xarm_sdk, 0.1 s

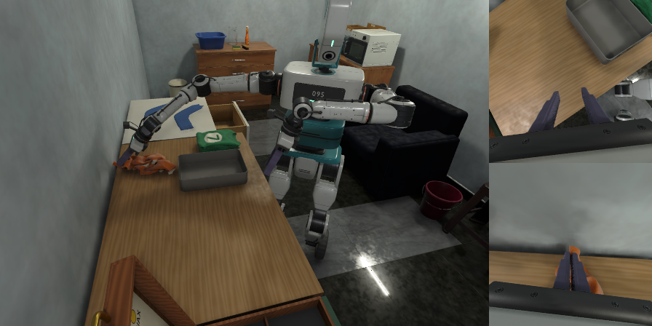R 472 -815 850, 32 -60 -73, -88 -47 1, 4. L 456 -115 992, 10 -34 -94, -99 -12 -6, 50. Base. Camera 1261 52 1592, -77 -25 -58, -33 95 2
right.set_servo_cartesian([471.8, -814.9, 849.8, 179.3, -43.0, -61.3])
right.set_gripper_position(30)
left.set_servo_cartesian([456.2, -114.6, 992.4, -176.2, -20.2, -84.4])
left.set_gripper_position(330)
base.move(0.0, 0.0, 0.0)

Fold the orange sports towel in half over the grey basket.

right.set_servo_cartesian([468.1, -807.6, 877.5, 179.4, -44.0, -60.9])
right.set_gripper_position(21)
left.set_servo_cartesian([456.1, -114.6, 992.3, -176.1, -20.2, -84.4])
base.move(-0.2, 0.0, 0.0)
